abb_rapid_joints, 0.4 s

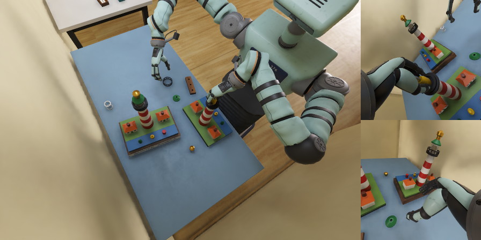R joints 55 111 -45 120 137 -42 20, 461 -297 202, -13 42 -90, 96 29 0, 61, tips 13 3 104, 18 76 105, 3 76 105. L joints 108 37 -61 124 112 -125 136, 406 -35 247, 0 1 -100, -97 26 0, 20, tips 13 -23 105, 19 -55 105, 3 -55 105. Torso joints 164. Base. Camera 749 113 819, -29 -27 -92, -76 65 5
T_ROB_R: MoveAbsJ [55.0,110.8,-45.4,120.2,137.1,-42.4,19.9], vmax, fine, tool0;
T_ROB_R: g_MoveTo 60.6;
T_ROB_R: Set_thumb [12.7,2.9,104.3];
T_ROB_R: Set_index [17.8,76.2,105.3];
T_ROB_R: Set_middle [3.4,76.0,105.2];
T_ROB_L: MoveAbsJ [108.1,36.6,-61.1,124.5,112.1,-124.7,136.1], vmax, fine, tool0;
T_ROB_L: g_MoveTo 19.9;
T_ROB_L: Set_thumb [12.7,-22.5,104.7];
T_ROB_L: Set_index [18.7,-54.7,105.3];
T_ROB_L: Set_middle [3.0,-55.3,105.1];
Set_torso [164.0];
Set_base [0.0,0.0,0.0];

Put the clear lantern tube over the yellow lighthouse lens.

T_ROB_R: MoveAbsJ [55.0,107.4,-45.5,116.7,131.5,-43.2,25.1], vmax, fine, tool0;
T_ROB_R: g_MoveTo 59.2;
T_ROB_R: Set_thumb [12.7,3.9,104.3];
T_ROB_R: Set_index [17.8,75.8,105.3];
T_ROB_R: Set_middle [3.4,75.0,105.2];
T_ROB_L: MoveAbsJ [109.3,37.4,-59.0,123.5,115.3,-126.1,135.5], vmax, fine, tool0;
T_ROB_L: g_MoveTo 32.8;
T_ROB_L: Set_thumb [12.7,-17.4,103.7];
T_ROB_L: Set_index [17.7,-60.9,105.3];
T_ROB_L: Set_middle [2.9,-61.7,105.1];
